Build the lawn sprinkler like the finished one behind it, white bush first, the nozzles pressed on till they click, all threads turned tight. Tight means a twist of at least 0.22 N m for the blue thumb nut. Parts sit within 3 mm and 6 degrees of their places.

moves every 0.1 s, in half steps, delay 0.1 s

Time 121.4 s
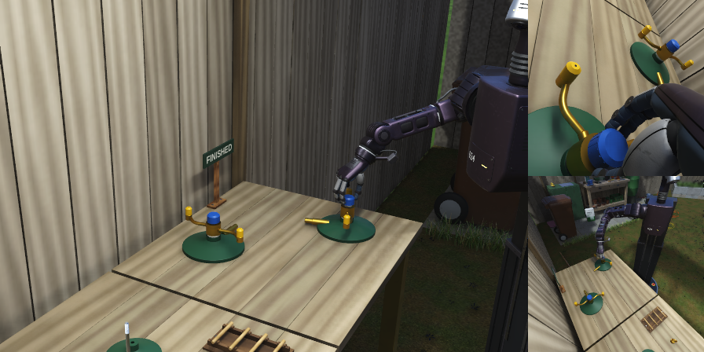C522 R565689670501600501416501445034t511517604i520563605m506564605r492534553l482533547e646625694

R498498495497392501500
R499498497497388501500t502500500i500499500m500499500r500500503l500499503
R498496499500420500500t502505499i500497499m500497499r500500502l500499502e429474514
R498498499500472500500t501503500i500497500m500497500r499500502l500500502
R502500496500540500500t501506500i500497500m500497500
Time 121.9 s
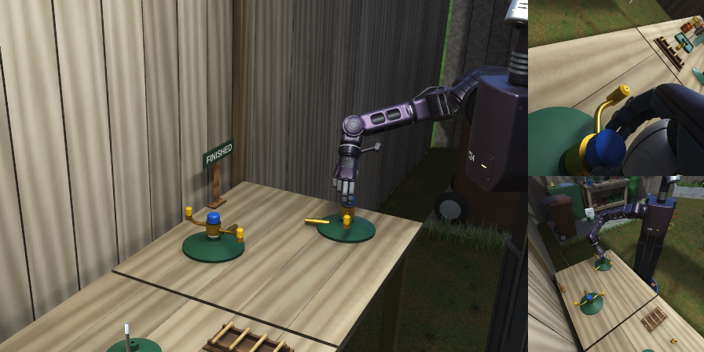C522 R564689670500600500480500402031t513518604i520562605m506562605r492534555l482533549e629625696

R505500496500592500500t501511498i500495499m500495499r500500498l501501498
R505500496500614500500t502517496i499492499m499493498e596534474
R502498496502614501500t502515496m499493497
R500498496502612501500t503515496i499492498m500490497r500500498l500500498
R500498496500612500500t503512497i499492498m500492498r500500498
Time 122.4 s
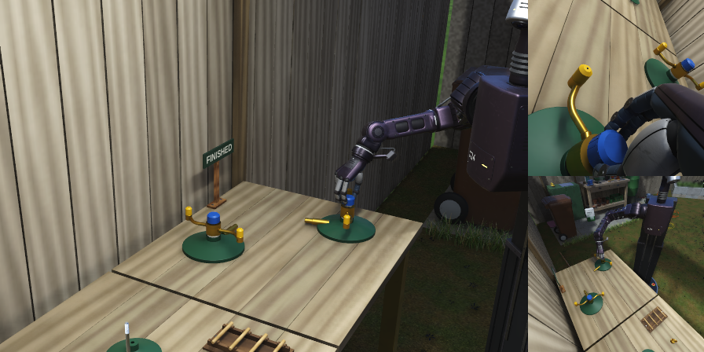C522 R565689670501600501416501446027t512521604i520560605m505561605r492534553l482534548e645630692

R498498495499616502500t503510498i499494499m500493499r500500498l500500498e543610416
R497498496502624501500t502509498m500494498r500500498l500500498
R497498496502602501500t501505499i500497499m500497499r500500499l500500499e493596419
R497498496502560501500t499500500i500499500m500500499r500500501l500500501e486540467
R499498497502496501500t500498500i500502500m500502500
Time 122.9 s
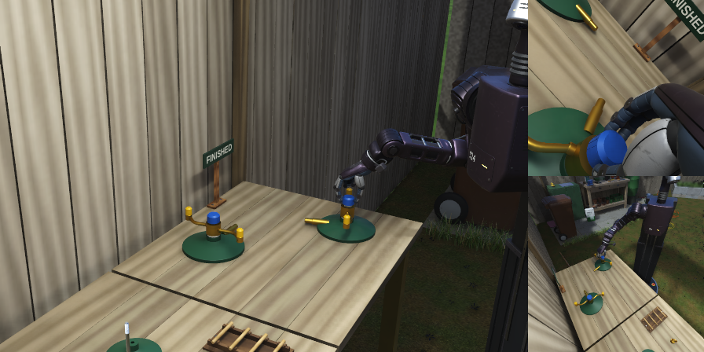C522 R565689669500600500407500536028t512520604i520560605m505561605r492534550l482534545e653653673

R501498498501432498500t500497500i500504500m500503500
R502498501501394498500i500503500
R500498500500386500500t500499500i500501500
R498500499497392501500t501499500r500500501l500500501e442368583
R496500500498402499500m500499500e441428546
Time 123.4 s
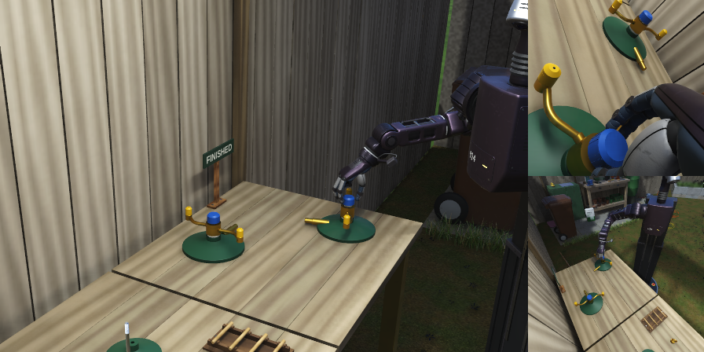C522 R565689670501600501405501470034t511517604i520564605m505565605r492534552l482534546e651633689

R495498502500406500500e453500511
R496498498499400502500t500499500r500500501l500500501e447524501
R500498496497388501500r500500501
R499498497499398502500t500501500i500499500m500499500r500500503l501499503e412474516
R496498498500438500500t501507499i499496499m500497499r500500501l501499501
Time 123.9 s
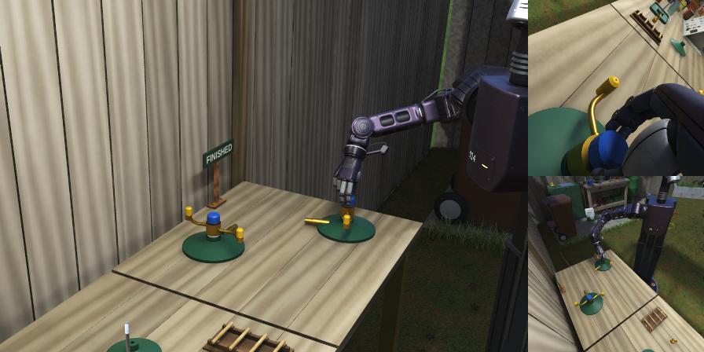C522 R565689670500600500464500407035t512516604i520563605m505564605r492534553l482533548e635627695

R499498497500498500500t501501500i500499500m500499500r500500502l500500502
R502500496500564500500t501507499i500496499m500496499r500500499l500500499
R505500496500606500500t501513497i499493499m500494499r500500498l500500498e594532480
R505498496500624500500t501517496i499492499m500493498e606558459
R503498495500628500500t503515496r500500497l501500498e596576443
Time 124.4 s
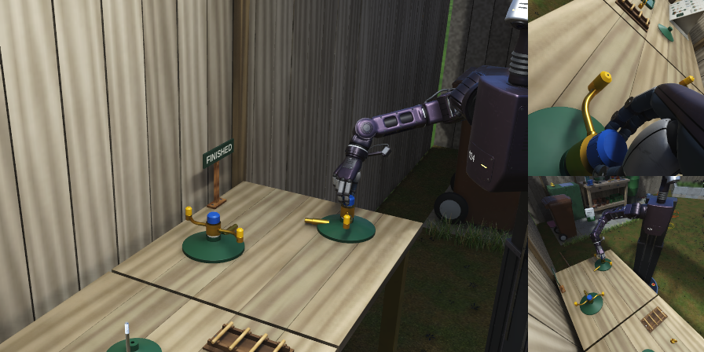C522 R565689670501600500436501423027t511520604i520560605m505560605r492534554l482533548e638627695

R500498496502626501500t504515496i499491498m500491497l501501498e575592427
R498498495502628501500i499490498m500491498r500500498
R498498495502630501500t505514497i499491498r500500498l500500498e519614401
R498496495501610503500t502508498i499495499m500496499r500500499l500500499e495584425
R497496496501564503500t500501500i500499500m500500499r500500501l500500501e488538467
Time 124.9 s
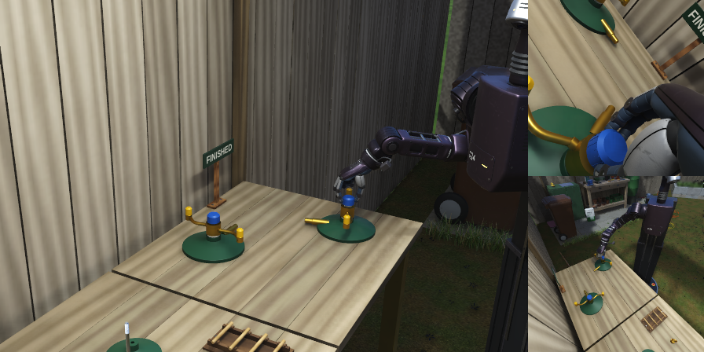C522 R565689670501600500402501522027t511521604i520560605m505560605r492534550l483533545e654650676

R497498496502504501500t499498500i500502500m500502500
R499498497500438500500t500498500i500503500m500503500
R501498498500396500500i500503500
R502498501500386500500
R499498502500390500500
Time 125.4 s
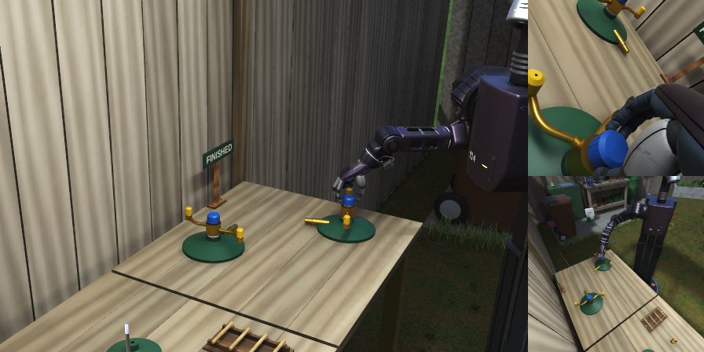C522 R565689669501600500400501490033t510518604i520563605m505564605r492534552l482533547e653643682

R496498500500396500500e440424552
R496500500499402502500i500499500e450500512
R497498496497396501500e443524501
R500498496498386499500t501498500m500499500r500500501l500500501
R496496498498402499500t503501500i500499500r499500504l500499503e411472518
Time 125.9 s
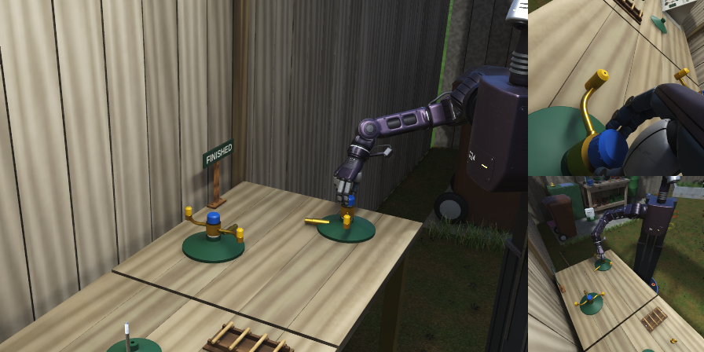C522 R565689670500600500448501415033t510518604i520563605m505564605r492534552l482533547e640628694

R496498500500442500500t503507499i500496499m500497499r499500502
R499500497500504500500t502501500i500499500m500499500r500500502
R505500496500568500500t501507499i499496499m500497499r500501500
R506500497500606500500t501513497i499493499m500494499r500500498l500500498
R504498497502616501500t502516496i499492498m500493498l501500498e595534471
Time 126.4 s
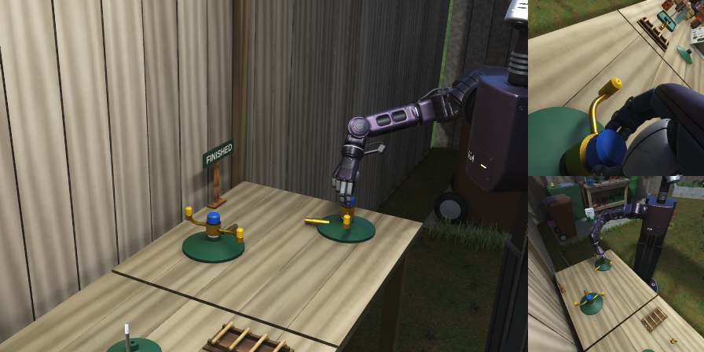C522 R565689670501600500452500412029t512520604i520561605m505561604r492534555l482533549e634626696

R500498496502612501500t503515496i499491498m500492498r500500498
R498498495501612503500m499491498r500500498l501501498
R500498496501616503500i499491499r500500498
R498498495502620501500t503515496r500500498l500500498
R497498496500618500500t502511497i499493499m500494498l500500499
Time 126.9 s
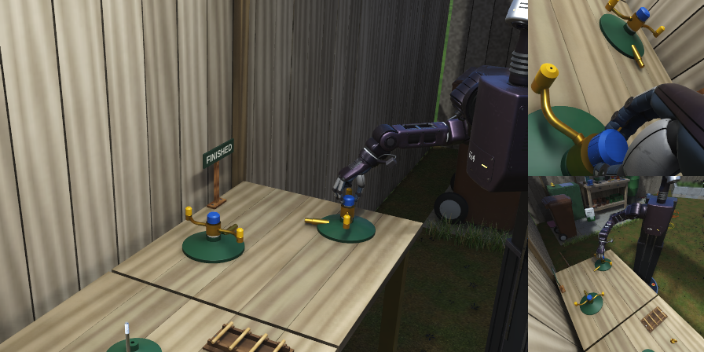C522 R565689670501600500400501493027t512522604i520561605m505561605r492534551l483533546e653639685

R497496496501582503500t501504499i500498499m500498499r500500501e488570442
R497496496501540503500t500499500i500501499m500501500l500500501
R498498499502512501500t500498500i500503500m500503500e494498503
hold
Ri500501500m500501500
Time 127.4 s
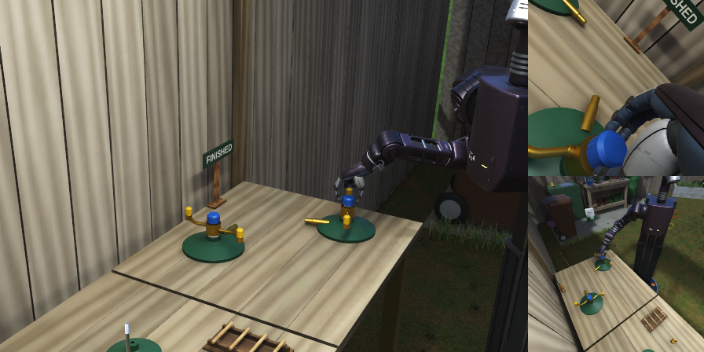C522 R565689670500600500408500540031t511519604i520563605m505563605r492534552l482533546e652654673

Ri500499500
hold
R499498497500474500500
R499500497501426498500t501500500
R500500500500394500500
R499498502498390499500e469364597
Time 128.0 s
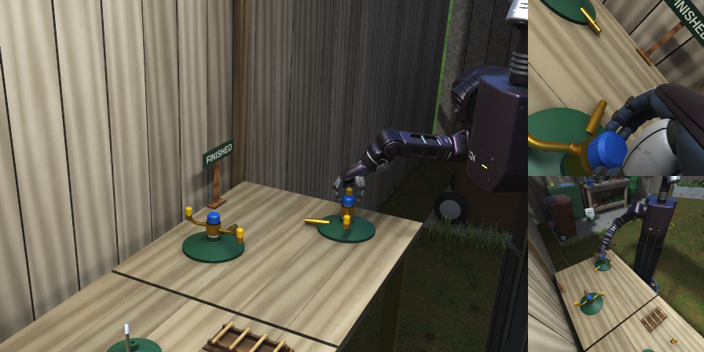C522 R565689669501600501402500518032t511518604i520562605m505563605r492534552l482533547e653647679

R499498502498394499500
R496498500500402500500e441430546
R496498498499406502500e454504509
R497498496497402501500e450536496
R500498496498388499500
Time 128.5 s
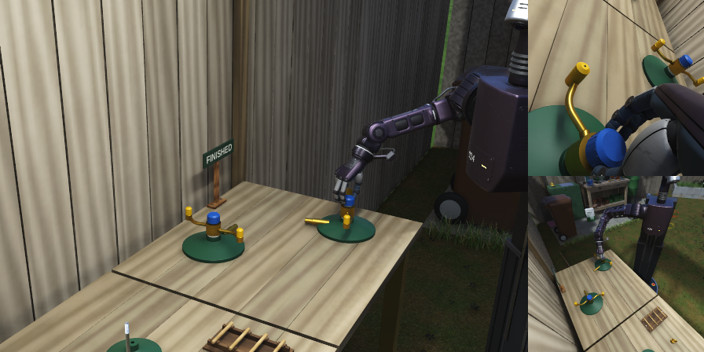C522 R564689670501600501425501434032t512518604i520563605m505563605r492534552l482533547e643626695

R499498497500398500500t501501500r500500504l500500504e413480515
R498498499500438500500t501508499i499496499m500496499r500500502l500500502
R499498497500496500500t501514497i499493499m500493498r500501499l500501500
R502500496500562500500t501516496i499492499m500493498r500500497
R503500495500604500500t501516496i499492499m500494499l501500498
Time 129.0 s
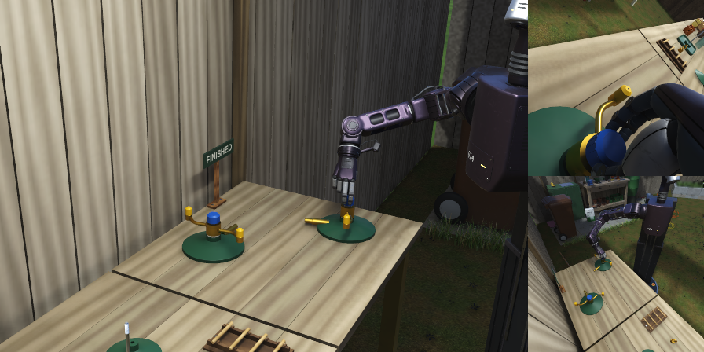C522 R564689670500600500477500403028t513520604i520561605m505561604r492534554l482533548e630625696

R502498496500616500500t502517496m500494499r500500498l501500498e594534473
R500498496502612501500i499492499m500493499r500500498
R500500496502614501500t504516496m500492498r500500498l500500498
R498500495501614503500t503514496m500493498r500500498
R498500495499620502500t503511498i499494499m500495499r500501498l500500498e535618405
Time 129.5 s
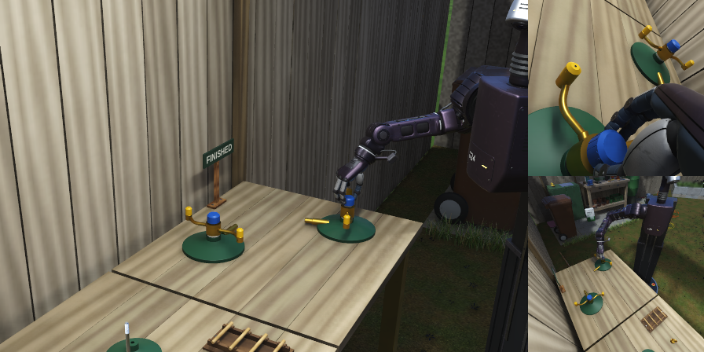C522 R565689670501600500408501461027t511521604i520560605m505561605r492534550l482534546e650634689

R497498496500620500500t502508498i500496499m500496499e505618401
R497498496502588501500t501503500i500498500m500498500r500500501l501500500e488574437
R497498496502536501500t500499500i500501500m500501500l500500501
R498500499500468500500t500498500i500503500m500503500e505454541
R500500500500412500500t500498500i500504500m500503500
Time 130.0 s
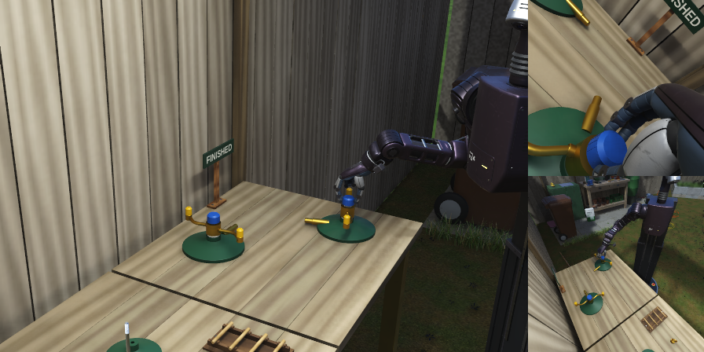C522 R565689669500600500408500538029t511519604i520561606m505562605r492534549l482534544e652654673

R502500501500388500500i500502500
R500498500500390500500t500498500m500499500r500500501l500500501
R496498498500398500500m500499500r500500502e439392567
R494498499499402502500l500500501e446462530
R496498500499406502500l500500501e455518503
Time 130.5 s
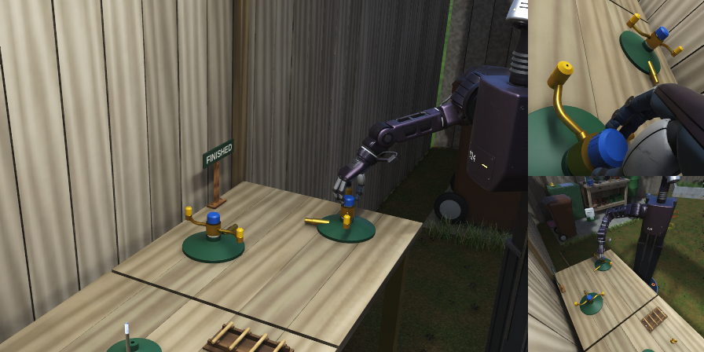C522 R565689670501600501411501455035t511517604i520564606m505564605r492534551l482534546e646625694

R499498497497396501500t501499500r500500502l501499502
R500498496498384499500t501503500i500496500m501497500r500500504l501499504
R496498498500414500500t501504500i500497500m500498500e422472515
R496498498500460500500t501502500i500497500m500498500l500500502
R502500496500526500500t501504499i499497499m500498499
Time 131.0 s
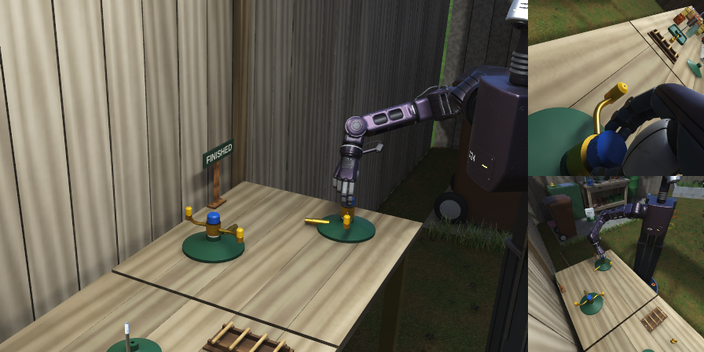C522 R564689670500600500476500403031t512518604i520562606m505562605r492534555l483533549e629624697

R504500497500584500500t501510498i499494499m500495499r499500498l500500498
R506500497500616500500t501517496i499492498m500493498e605544472
R505498496502626501500t502516496r500500497e608578447
R500498496502626501500t504516496i499491498m500491497l501500498e593598427
R498498495502628501500t505513497m500491498r500500498
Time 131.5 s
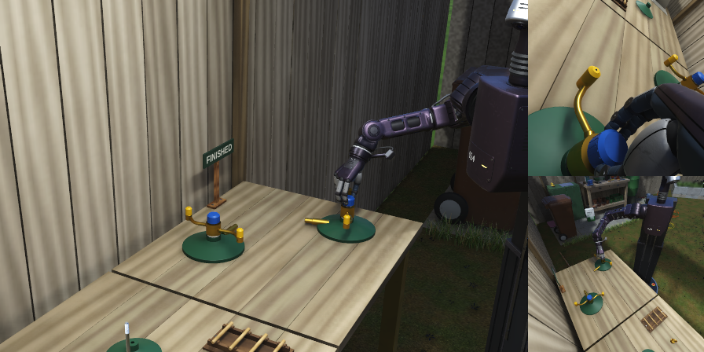C522 R565689670501600500422501437026t510521604i520560605m505561605r491534553l482533548e645632691

R498498495502628501500t505512497i499492499m500492498r500500498l501500498e535616396
R498498495501626503500t504509498i499494499m500495499e505608401
R498496495501592503500t501504499i500497499m500498499r500501500e488562442
R497496496499544502500t499500500i500501500m500501500r500500501l500500501e490514490
R498498499500476500500t500498500i500503500m500503500
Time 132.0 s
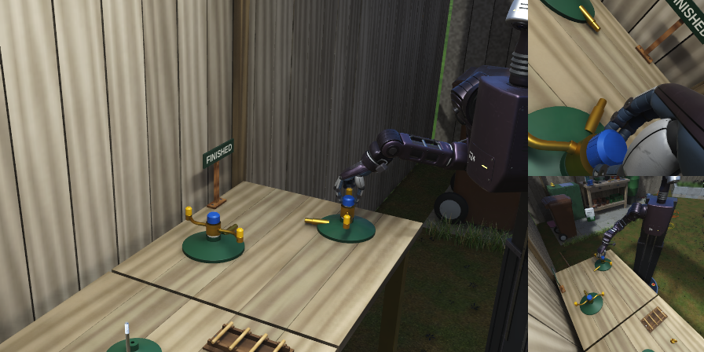C522 R565689669500600500406500534027t511520604i520560605m505560605r492534551l483533546e653656671

R501498498501416498500t500498500i500504500m500503500
R503498499500388500500i500503500
R500498500499382502500t500499500i500501500e461358602
R497498501499388502500i500499500e437388575
R496498500500394500500e437456537
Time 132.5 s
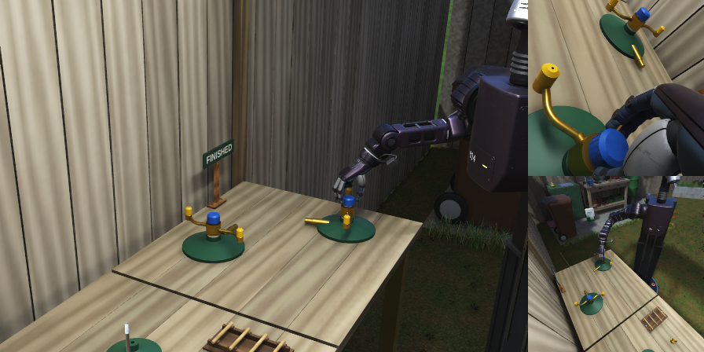C522 R565689670501600500404501472034t511518604i520564605m505564605r492534552l483533547e651633689

R496500498500392500500e433498514
R497498496497384501500
R496496498497392501500t502500500r500500504l500500503e406472518
R496496498499430502500t502506500i499497500m500497500r500500503
R499498497500484500500t502500500i500499500m500498500
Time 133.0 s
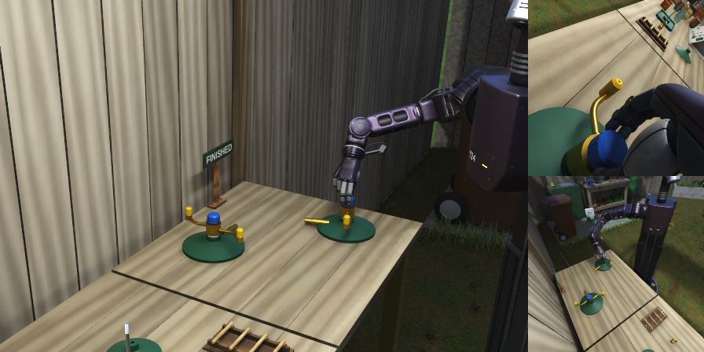C522 R565689670500600500469500405033t511518604i520563605m505564605r492533553l482533548e631625696

R503500495500550500500t501506499i499497499m500497499
R505500496501600498500t501513497i499494499m500495498r500500498l500500498
R505500498502622501500t502516496i499493499m500494498e606552464
R502498496502626501500t503515496i499492499m500494498r500500497l501500498e603586439
R500498496502626501500m500493498l501500498e584606420
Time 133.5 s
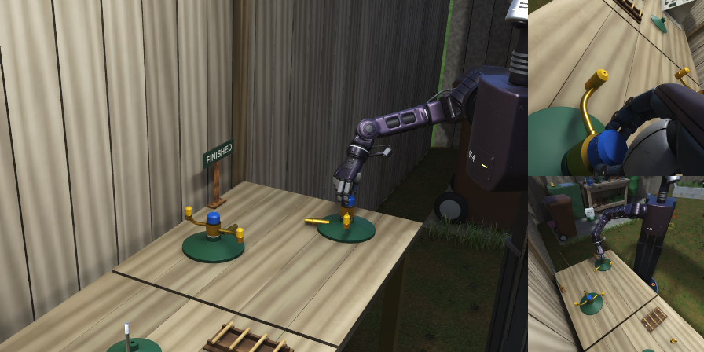C522 R565689670501600500431501428027t511522604i520562605m505562604r492534554l482533548e642629693

R498498495502628501500i499491498r500500498
R497498496501630503500r500500498l500500498
R497498496501616503500t502509498i499494499m500495499l500500499e495590416
R497496496502572501500t500502500i500499500m500499500r500500501l500500501e486542463
R496496498502532501500t500499500i500502500m500502500e488508496
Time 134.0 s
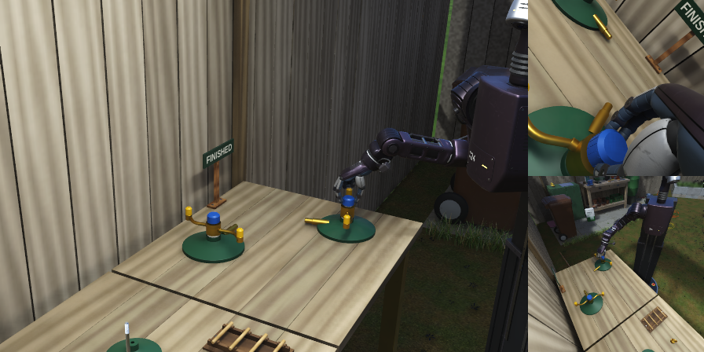C522 R565690669500600500404500527027t511522604i520561605m505561604r492533551l483533546e654655671

Rt500498500i500503500m500503500
R499498497500502500500
Ri500501500m500499500
hold
R499500497500498500500
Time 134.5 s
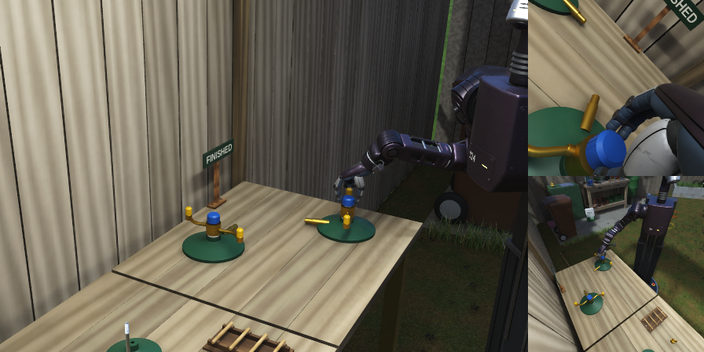C522 R565689669500600500408500540033t510519604i520564605m505564605r492533552l482533547e652656671

R498500499500464500500t501500500
R498500499500418500500
R500500500500390500500
R500500500500384500500e465360604
R498498499500388500500e440382579
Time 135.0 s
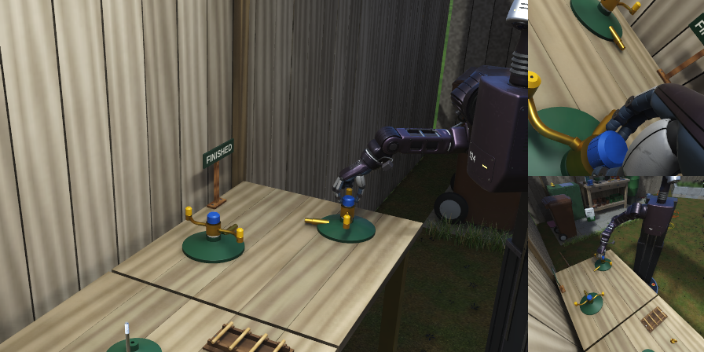C522 R565689669501600500400501494032t511518604i520564605m505562605r492533552l482533547e653641684

R496498500500392500500e438450539
R498498499498394499500e440504511
R500498496497386501500t500499500
R499496497497386501500t501499500i500498500r499500503l500500503e406478518
R498498499499424502500t502504500m500498500
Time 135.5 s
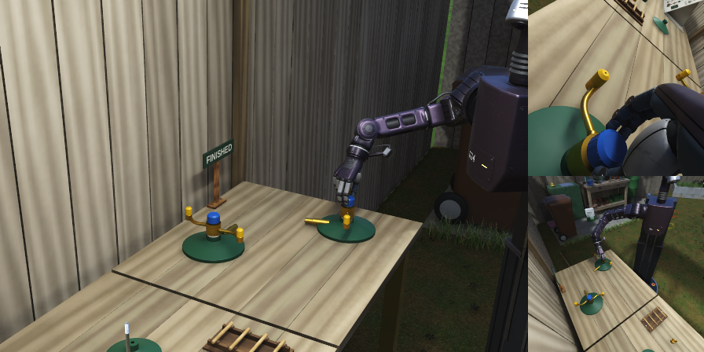C522 R565689670501600500450501414032t511518604i520564605m505562605r492533552l482533547e637628694

R498498499500476500500t502512498i499495499m500495499r500501500l500501500
R502500496500546500500t502518496i499492499m500492498r500500497l500500498
R503500495500596500500l501500498
R505498496502620501500t502517496i499492499m499493499r500500498l501500498e599536471
R503498495500628500500m499492498r500500498l501501498e599570446
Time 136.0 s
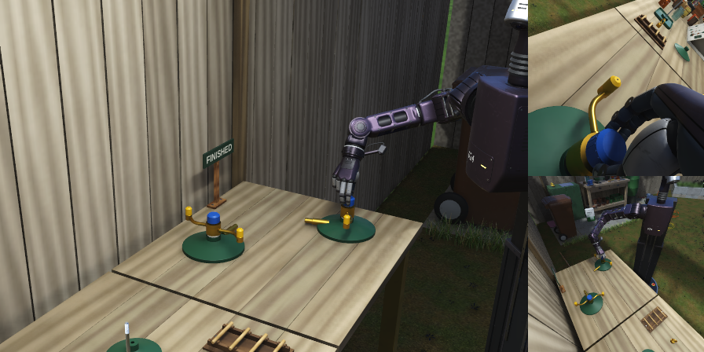C522 R564689670500600500451500413027t511521604i520561605m506560604r492533552l482533547e637627695

R501500494500628500500t504515496r500500498e586596424
R498500495501628503500t504511497i500494499m500494498r500500498l500500498
R498500495502628501500t504508498i500496499m501496499r500500498l500500498
R497498494502618501500t502505499i500498500m500498500l500500499e496596414
R496498495501580503500t500502500i500499500m500499500r500500501l500500501e487552452
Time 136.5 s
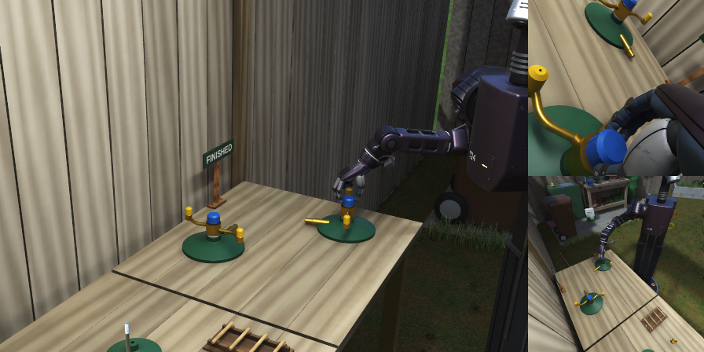C522 R565690670501600500400501504027t511521604i520561605m505561605r492533549l482533545e654650676

R497498496501524503500t500499500i499501500m499501500
R498500499500456500500t500498500i499503500m500503500e507444554
R498500499500406500500t501498500i500504500m500503500
R500498500500386500500i500501500
R500498500500384500500t501497500m500500499r500500501l501500501e453360597
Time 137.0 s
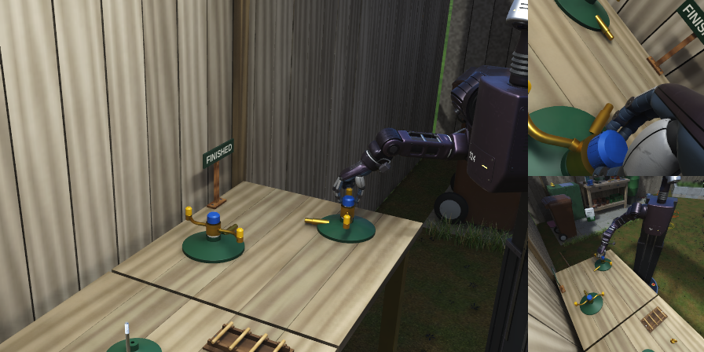C522 R565690669501600500400501507033t510518604i519564605m505563605r492533550l482533545e654646680

R497498501500390500500t501497500i500499500m500499500r500500502l500500501e437406564
R496498500499394502500l500500502e438472528
R496498498497390501500r500500502
R497498496497382501500
R496496498498402499500t501502500i500499500r500500503l500499503e410474515
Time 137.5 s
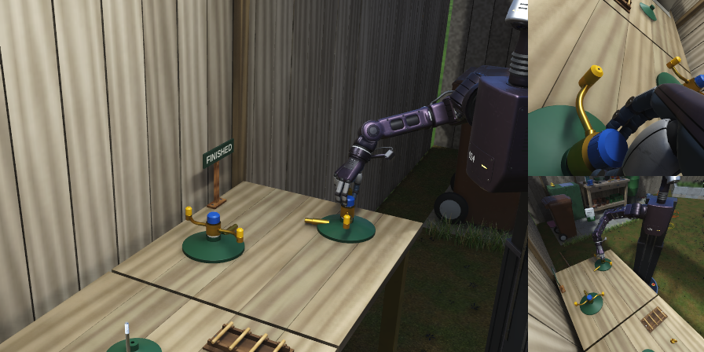C522 R565690670500600501439501420036t512515604i519564605m505563605r492533552l482533547e640627695

R498496499500442500500t501508499i500496499m500497499r500501502l500500502
R502498496500504500500t501503500i500499500m501499500r500500502l500500502
R505500496500568500500t501508499i500496499m500496499r500500499l500500499
R505500496500610500500t501512497i500494499m500494498r500500497l501500498e594530480
R504498497502624501500t502514497i500493499m500494498e605554461
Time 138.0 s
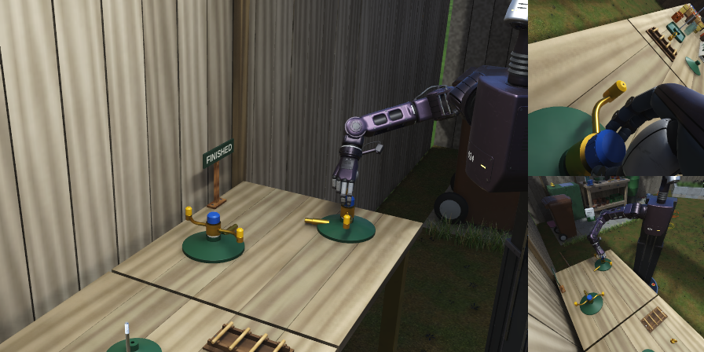C522 R564690670501600500461500408030t512519604i520562605m505561605r492534555l482533550e633625696

R500498496502628501500t503514496i499493499m500493498r500500498l501500498e598588435
R498498495502628501500r500500498l500500498e575608415
R498498495501628503500t504515496i499490498m500490498r500500498
R498498495501628503500r500500498l500500498
R497496496501604503500t502507498i499495499m500495499l500500499e490578429
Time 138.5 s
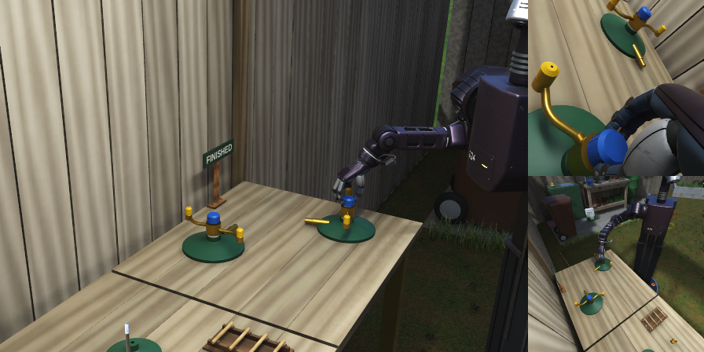C522 R565690670501600500400501492027t511522604i520561605m505560605r492534551l482533546e654646679

R497496496500560500500t499500500i499500500m500501500r500500501l500500501e485528476
R497498496500496500500t500498500i500503500m500503500
R499498497500432500500i500503500
R502498501500394500500
R501498503500386500500i499500500
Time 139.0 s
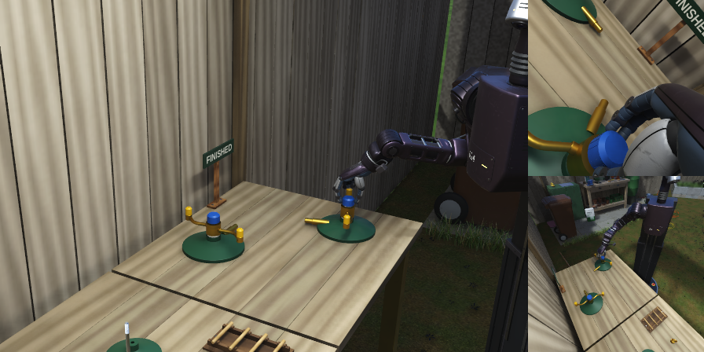C522 R565690669501600500402501519032t511519604i520563605m505563605r492534551l482533547e654650676

R497498501499390502500i500499500e443370590
R496498500500394500500m500500499e439428551
R496498498500396500500e440486520
R498498495497388501500
R497498496497382501500t502500501i500497500m500498501r499500504l500500503
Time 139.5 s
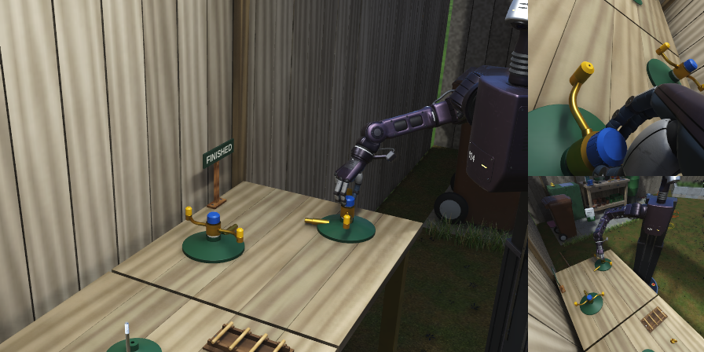C522 R565690670501600501429502430032t511519604i520563605m505563604r492534551l482533547e642627694

R498496499499412502500i500497500m500497501e422472515
R498496499500458500500m500496501
R502500496500526500500t500505499m500499500
R504500497500584500500t500510498i499496500m500498499r500500498l500500498
R506500497500614500500t501513497i499495499m500497498l501500498e603542473
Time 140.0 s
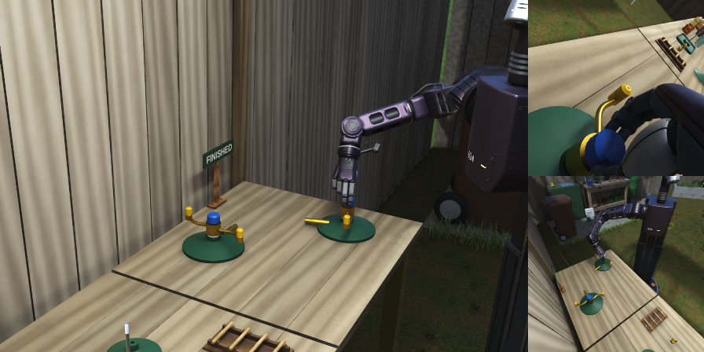C522 R564690670500600500473500404030t513518605i520561605m505561605r491534555l482533550e630624697

R502498496502620501500t503513497i499494499m500495498r500500497e598554461
R500498496502622501500i499493498m500493498l501501498
R498498495500620500500t503513497i499491498m500491498r500500498e566586431
R498498495499622502500r500500498l500500498
R497498496502626501500t503512497l500500499
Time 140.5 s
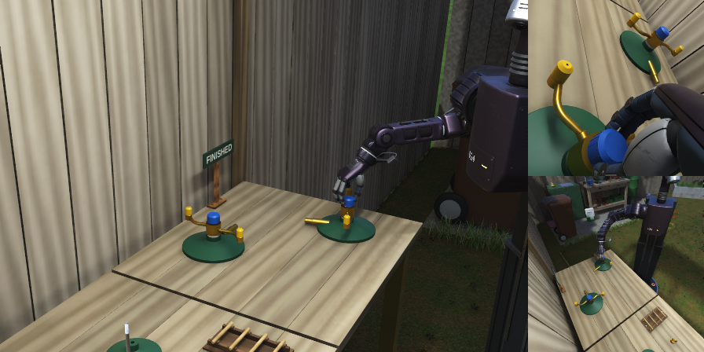C522 R565690670501600500404501473027t512522604i520561605m505562605r491534552l482534547e652638686

R497496496502600501500t501506499i500496500m500497499e491588423
R497496496502554501500t499500500i500501500m500501500r500500501l500500501e486536470
R498498499502520501500t500498500i500503500m500503500
R498498499t501498500i499504500m500503500
hold
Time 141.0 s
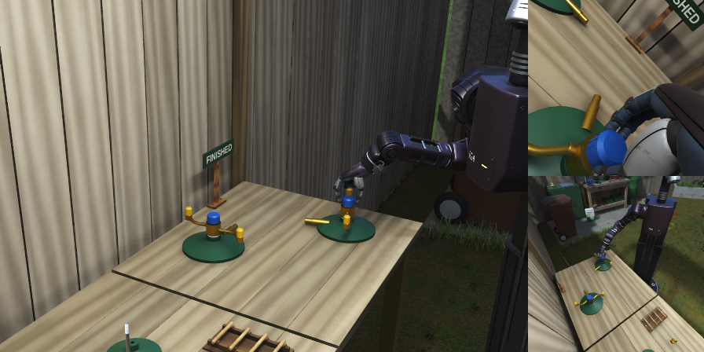C522 R565690670500600500408500540031t511519605i520562605m506563605r492533551l482534546e652655671

Ri500499500m500499500
Ri500499500
R499500497500488500500m500499500
R499500497500446500500
R501500498500404500500
